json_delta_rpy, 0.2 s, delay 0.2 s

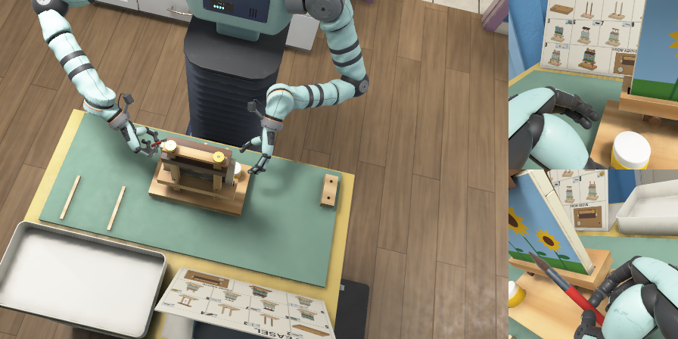R 458 -129 127, -31 81 -50, 94 19 -27, 0, tips 14 30 90, 16 47 91, 6 37 54. L 431 129 102, 40 -57 -72, -81 -58 1, 59, tips 13 -4 105, 20 -75 106, 6 -75 106. Base. Camera 999 161 1312, -41 -1 -91, -21 97 9

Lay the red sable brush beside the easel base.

{"right": {"position": {"x": 1.1, "y": 7.2, "z": 3.6}, "rotation": {"roll": 6.2, "pitch": -2.3, "yaw": -4.6}}}
